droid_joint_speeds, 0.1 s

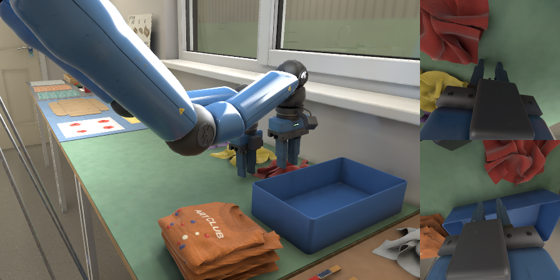R joints -10 37 73 0 -105 -78, 645 -113 881, 7 2 -100, 100 -3 7, 28. L joints -18 38 57 3 -93 -66, 627 31 804, 1 -6 -100, -99 -11 -1, 28. Torso joints 638. Base. Camera 41 -688 1209, 51 80 -32, 84 -54 0

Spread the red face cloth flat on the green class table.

[-0.03, -0.01, -0.03, -0.06, 0.08, -0.51, 0.70, 0.04, 0.15, -0.32, 0.03, 0.12, -0.19, 0.71, 0.000, 0.000, 0.000, 0.00]
